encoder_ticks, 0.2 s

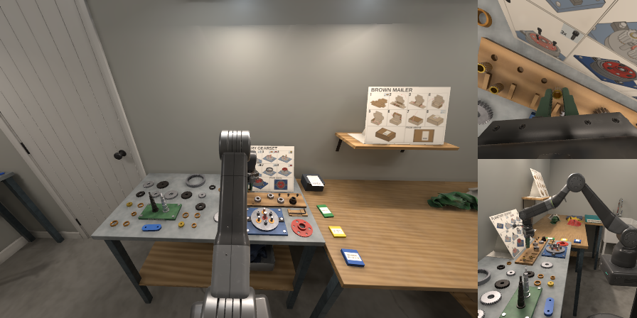R joints 7 57 59 0 64 -32, 685 -139 911, 0 0 -100, 42 -91 0, 19. Torso joints 484. Base. Camera -76 -9 1553, 87 -8 -49, -9 -100 0
2124,2698,2720,2049,2772,1687,19,484,0,0,2048

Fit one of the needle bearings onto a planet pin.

2142,2643,2787,2049,2762,1669,10,484,0,0,2048
